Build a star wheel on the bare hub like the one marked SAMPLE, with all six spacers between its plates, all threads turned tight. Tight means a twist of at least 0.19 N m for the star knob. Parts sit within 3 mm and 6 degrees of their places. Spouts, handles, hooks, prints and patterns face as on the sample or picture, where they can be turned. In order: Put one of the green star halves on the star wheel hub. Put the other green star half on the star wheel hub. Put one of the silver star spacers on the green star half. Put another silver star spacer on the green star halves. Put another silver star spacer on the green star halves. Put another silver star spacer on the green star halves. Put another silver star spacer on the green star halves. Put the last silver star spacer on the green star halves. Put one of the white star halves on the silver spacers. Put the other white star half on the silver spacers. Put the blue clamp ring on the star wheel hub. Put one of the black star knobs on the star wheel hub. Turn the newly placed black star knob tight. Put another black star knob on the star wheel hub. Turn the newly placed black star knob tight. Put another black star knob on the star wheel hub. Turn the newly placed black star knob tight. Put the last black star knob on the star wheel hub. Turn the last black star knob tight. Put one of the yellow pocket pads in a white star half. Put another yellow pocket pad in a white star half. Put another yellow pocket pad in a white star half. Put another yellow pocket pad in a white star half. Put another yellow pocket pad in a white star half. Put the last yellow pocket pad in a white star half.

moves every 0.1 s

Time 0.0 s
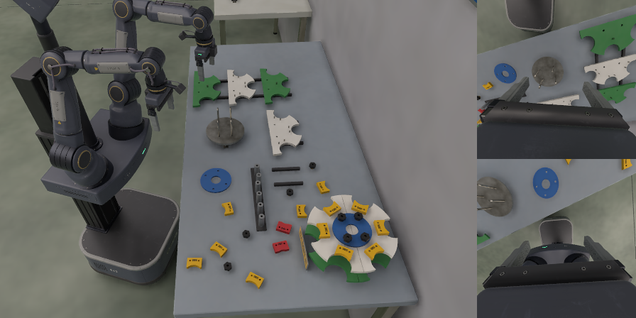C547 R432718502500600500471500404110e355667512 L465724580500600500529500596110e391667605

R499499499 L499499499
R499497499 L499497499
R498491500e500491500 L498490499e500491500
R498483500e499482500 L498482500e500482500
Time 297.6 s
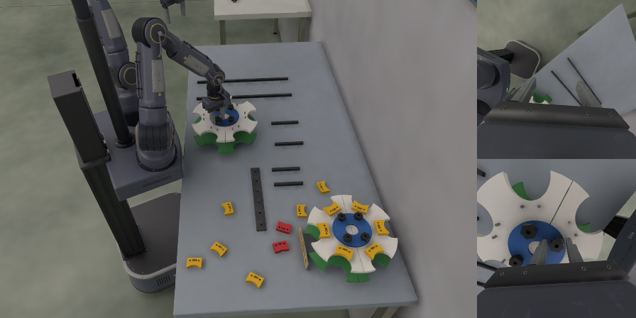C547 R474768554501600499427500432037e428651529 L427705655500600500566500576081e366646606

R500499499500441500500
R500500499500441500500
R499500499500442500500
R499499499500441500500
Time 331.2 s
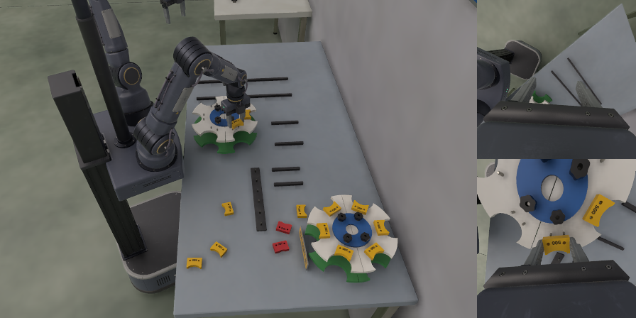C547 R494764544499600499585501553050e464652495 L427705655500600500566500576081e366646606

R499507502501499500500
R500502499
hold
hold
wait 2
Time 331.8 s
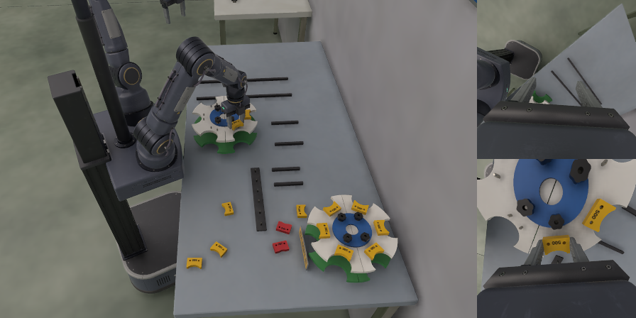C547 R494766545499600500584501554050e466653497 L427705655500600500566500576081e366646606

R500499498
R500500497
hold
hold
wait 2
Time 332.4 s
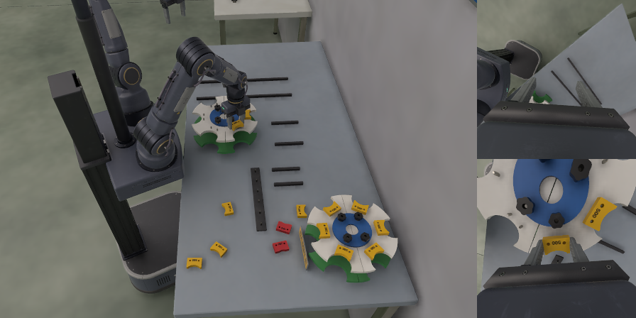C547 R494766545499600500584501554050e466653496 L427705655500600500566500576081e366646606

R499502499
R500504499
R500505499
R499505499
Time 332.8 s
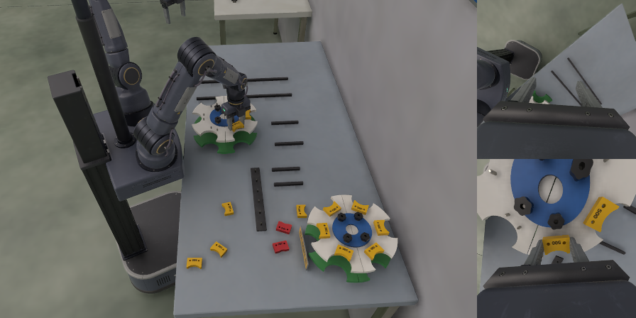C547 R494768545499600500584501554050e467654497 L427705655500600500566500576081e366646606

R499505499
R499505499
R499506499
R500507499
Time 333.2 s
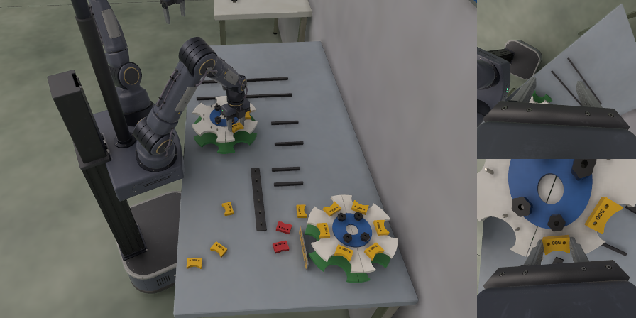C547 R494770545499600500584500554050e467654498 L427705655500600500566500576081e366646606

R500507499
R500507499
R499509499
R499511499
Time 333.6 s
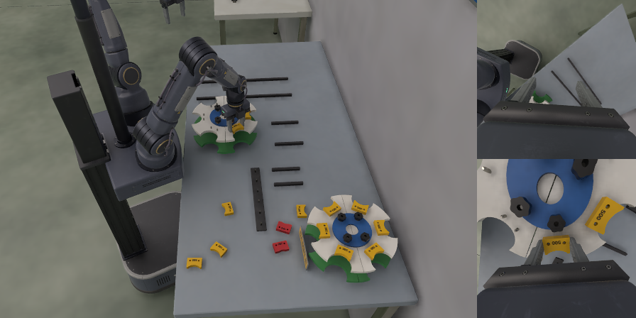C547 R494771545500600500584500554050e468654499 L427705655500600500566500576081e366646606

R500500499500500500500
hold
hold
hold
hold
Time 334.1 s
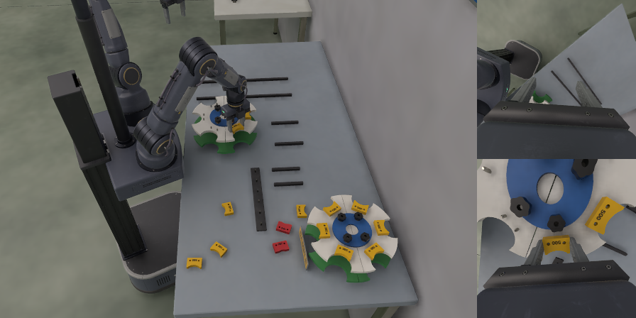C547 R494771545500600500584500554050e468654499 L427705655500600500566500576081e366646606

hold
R499499499
hold
hold
hold
R500501499500500500511
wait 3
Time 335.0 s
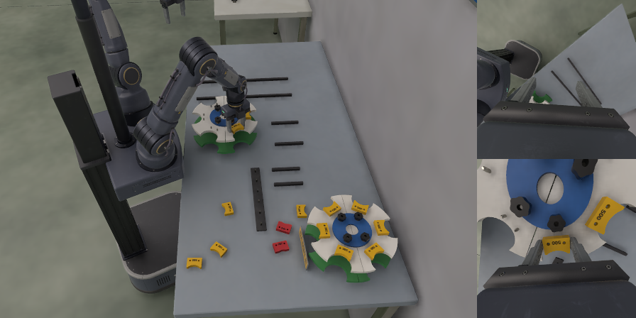C547 R494771545500600500584500554061e468654499 L427705655500600500566500576081e366646606

R499500499
hold
R499499499
hold
hold
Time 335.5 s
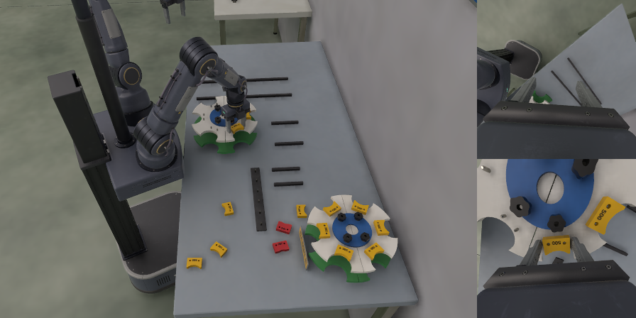C547 R494771545500600500584500554061e468654499 L427705655500600500566500576081e366646606

R499489499
R501480496500502500504
R511477483500512500500
R522480467500523500500
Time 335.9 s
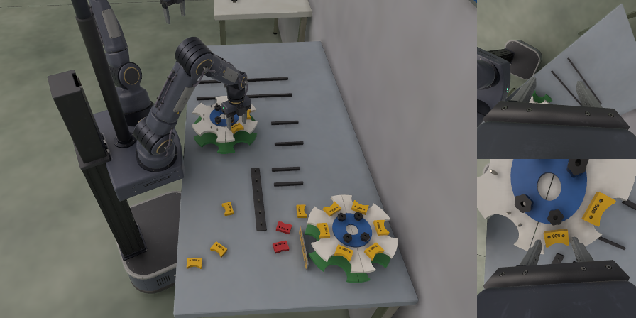C547 R496765542500600500588500548064e465652494 L427705655500600500566500576081e366646606

R532488455500532500500
R536498450500536500500
R538505446500538500500
R537509446500538500500
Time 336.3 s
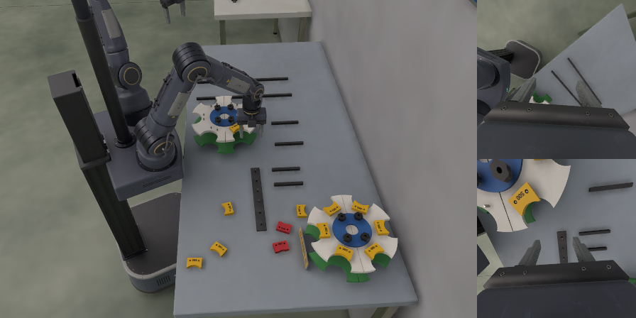C547 R511763521500600500600500496065e464652486 L427705655500600500566500576081e366646606

R536511447500538500500
R536513448500537500500
R537516447500538500500
R537517448500537499500
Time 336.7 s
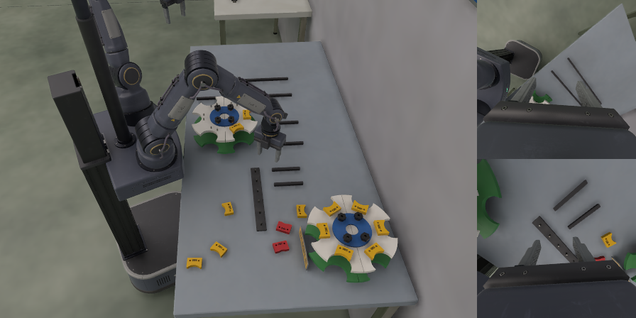C547 R528769498499600501581501442065e472657483 L427705655500600500566500576081e366646606

R535518449499536499500
R534520449499536499500
R535523450500536499500
R533525453500534500500
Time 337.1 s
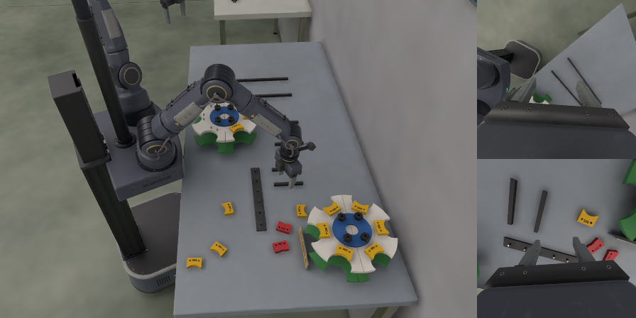C547 R543778475500600500538500408065e484668481 L427705655500600500566500576081e366646606

R530525457500531500500
R524523465500525499500
R515520477500516499500
R506515491500507499500
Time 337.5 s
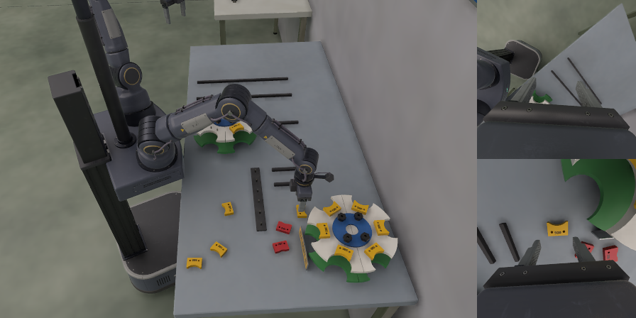C547 R554788460499600501501501400065e494682477 L427705654500600500566500576081e366646606

R501508498
R499502500
hold
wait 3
R499498501
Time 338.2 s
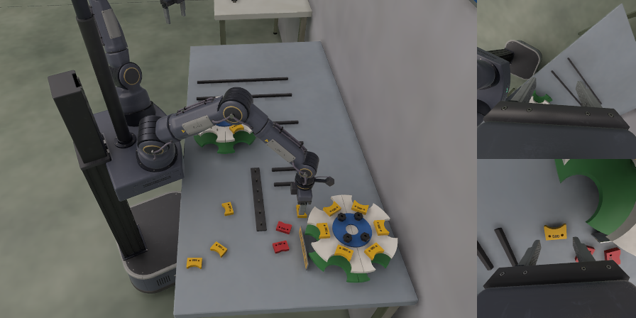C547 R554791459500600500499500400065e495683477 L427705655500600500566500576081e366646606

R499498502
R499499501
hold
hold
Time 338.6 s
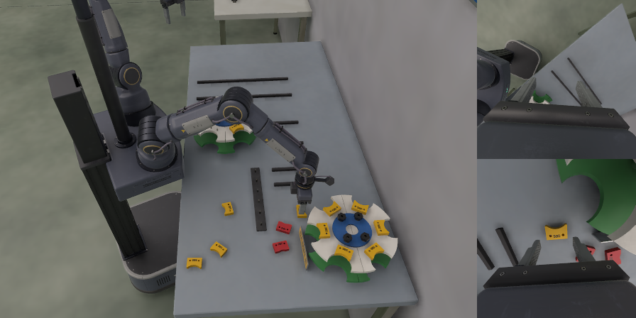C547 R554791460500600500499500400065e495683477 L427705655500600500566500576081e366646606

R499502500
R499505499
R499508499
R499511500
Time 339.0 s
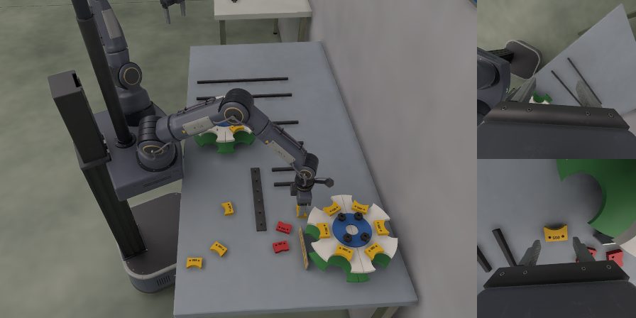C547 R554794459500600500499500400065e496685477 L427705655500600500566500576081e366646606

R499514500
R499514500
R499512500
R499510500
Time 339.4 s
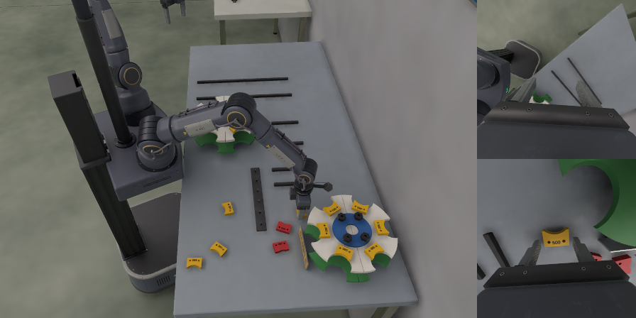C547 R554800459500600500499500400065e498688476 L427705655500600500566500576081e366646606

R499507500
R500504500
hold
R499500500
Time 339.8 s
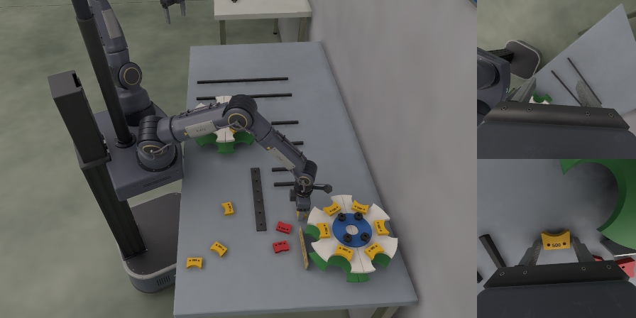C547 R555801459500600500499500400065e499690476 L427705655500600500566500576081e366646606

R499499500499500500473
R499499500
hold
hold
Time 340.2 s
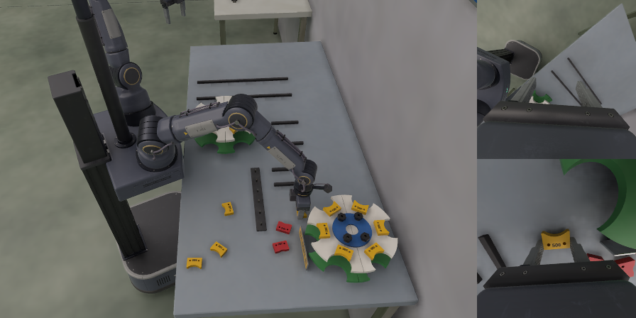C547 R554801459500600500499500400051e499690477 L427705655500600500566500576081e366646606

hold
hold
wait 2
R499490500e498495504
R499478501e495487504
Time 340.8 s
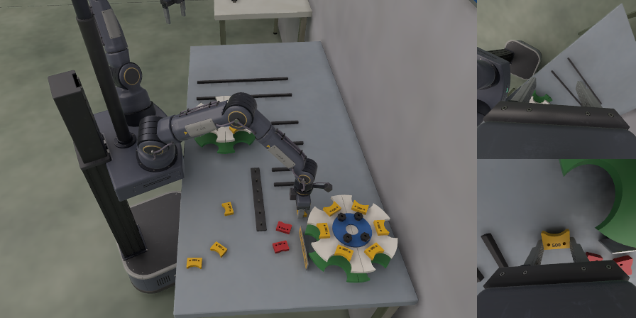C547 R555799460500600500499500400050e498689477 L427705654499600500566500576081e366646606

R496463505500498500500e488476505
R492454513500496500500
R483460530500492501500
R475468546500489501500
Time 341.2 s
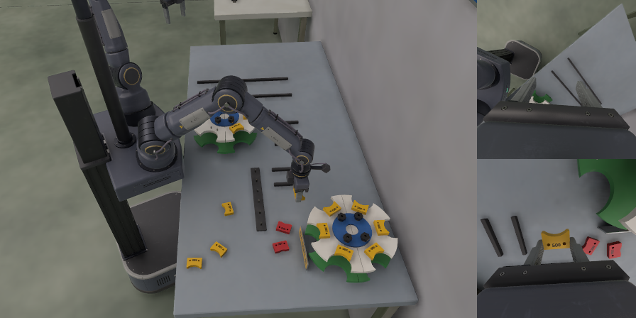C547 R549782469500600500508500400050e491676481 L427705654499600500566500576081e366646606

R471476554500487500500
R471480555500486500500
R471482556500485501500
R470483556500486501500
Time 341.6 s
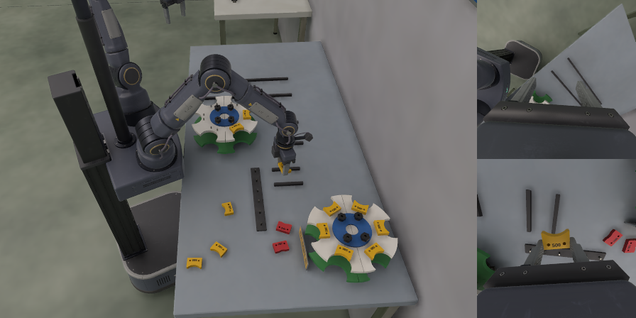C547 R537773494500600499529499404050e480663490 L427705655499600500566500576081e366646606

R470484556500486500500
R471485555501486500500
R471485555501486501500
R471486555500486501500
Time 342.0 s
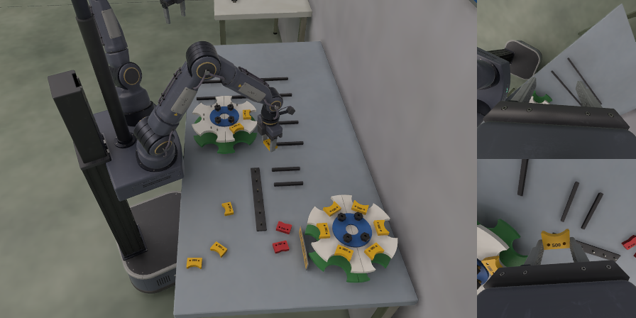C547 R525767519500600500549500413050e471656496 L427705655499600500566500576081e366646606

R470487557500485500500
R469488557500486500500e485494522
R470490555500486500500e487497524
R470491557500485500500
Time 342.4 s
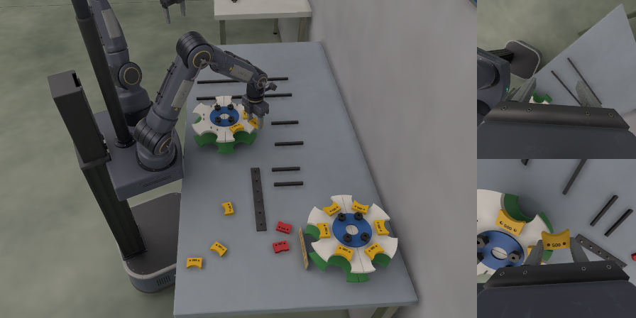C547 R512762544500600499567499426050e464654506 L427705655500600500566500576081e366646606

R470493556501486500500
R470494557501486500500
R469497558500485500500
R470500556500485500500
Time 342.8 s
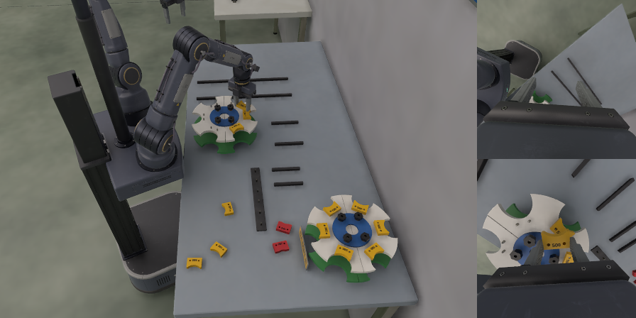C547 R499760570501600499582499443050e461655517 L427705655500600500566500576081e366646606

R473505550501487501500
R479509540501490501500
R487513523501494500500
R495514508
